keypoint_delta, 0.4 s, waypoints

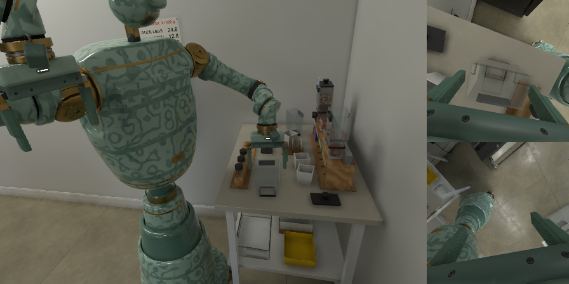R -290 154 410, 0 100 0, -61 0 -79, 110. L 143 490 754, -2 99 -16, -99 0 13, 109. Base. Camera 610, -5 45 89, 99 10 0

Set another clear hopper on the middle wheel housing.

R500500500500500500500500500 L500500500522500497478499503 B500500500
